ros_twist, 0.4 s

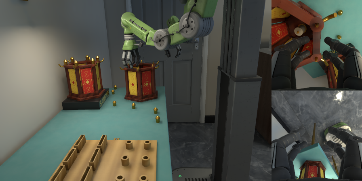R 152 -616 191, 0 0 -100, -90 43 0, 51, tips 18 -33 147, 18 33 147, -18 32 146, -18 -32 146. L 426 -168 216, -1 -2 -100, 51 86 -2, 32, tips 18 24 146, 18 -24 146, -18 -24 146, -18 24 146. Base. Camera 264 1043 455, 12 -94 -31, -99 -10 -6

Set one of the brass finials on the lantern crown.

right_twist: {linear: {x: 0.000, y: 0.000, z: 0.000}, angular: {x: 0.00, y: 0.00, z: 0.00}}
right_gripper: {position: 0.051}
right_thumb: {thumb_x: 0.000, thumb_y: 0.000, thumb_z: 0.000}
right_index: {index_x: 0.000, index_y: 0.000, index_z: 0.000}
right_middle: {middle_x: 0.000, middle_y: 0.000, middle_z: 0.000}
right_ring: {ring_x: 0.000, ring_y: 0.000, ring_z: 0.000}
left_twist: {linear: {x: 0.035, y: 0.078, z: 0.033}, angular: {x: 0.02, y: -0.01, z: 0.04}}
left_gripper: {position: 0.032}
left_thumb: {thumb_x: 0.000, thumb_y: 0.000, thumb_z: 0.000}
left_index: {index_x: 0.000, index_y: 0.000, index_z: 0.000}
left_middle: {middle_x: 0.000, middle_y: 0.000, middle_z: 0.000}
left_ring: {ring_x: 0.000, ring_y: 0.000, ring_z: 0.000}
cmd_vel: {linear: {x: 0.000, y: 0.000}, angular: {z: 0.000}}
